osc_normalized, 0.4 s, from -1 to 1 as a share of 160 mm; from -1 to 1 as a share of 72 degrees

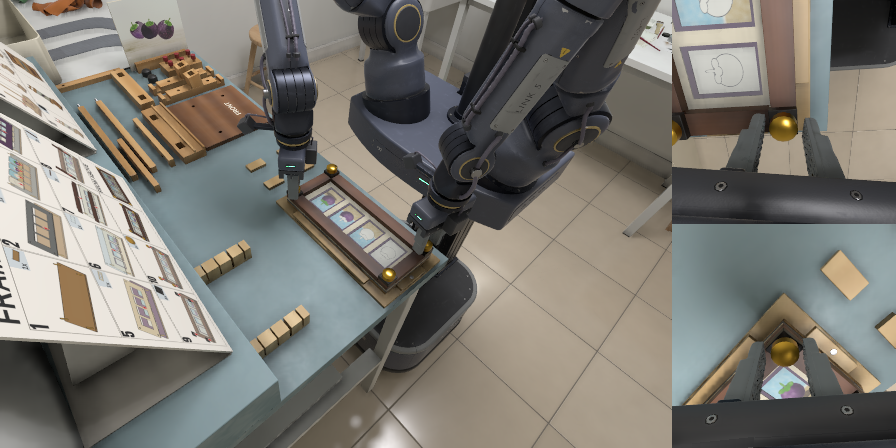R 392 -118 60, 0 0 -100, -68 -73 0, 33. L 284 158 61, 0 0 -100, -99 15 0, 33. Base. Camera 742 344 634, -47 -44 -77, -74 67 7

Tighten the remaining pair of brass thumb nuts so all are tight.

[0.001, -0.002, -0.001, 0.001, 0.000, 0.654, 0.76, -0.001, 0.002, -0.002, 0.000, 0.002, 0.650, 0.76, 0.000, 0.000, 0.000]
